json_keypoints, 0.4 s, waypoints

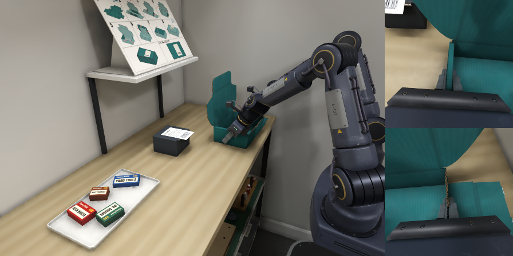R 569 -192 23, 59 5 -81, 9 -100 0, 2. L 551 31 22, 56 4 -83, 9 -100 1, 11. Base. Camera 108 912 528, 52 -74 -42, -82 -57 -1
{"right": {"points": [499.1, -198.3, 120.0, 568.3, -181.0, 22.9, 570.3, -203.2, 22.9]}, "left": {"points": [483.8, 26.2, 121.3, 552.0, 15.3, 22.0, 549.4, 46.2, 21.6]}, "base": [0.0, 0.0, 0.000]}

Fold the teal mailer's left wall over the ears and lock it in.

{"right": {"points": [499.6, -199.4, 114.4, 568.6, -183.5, 17.0, 570.4, -203.4, 17.0]}, "left": {"points": [485.2, 24.9, 121.5, 553.8, 18.6, 22.4, 551.5, 43.5, 22.4]}, "base": [0.1, 0.0, 0.000]}
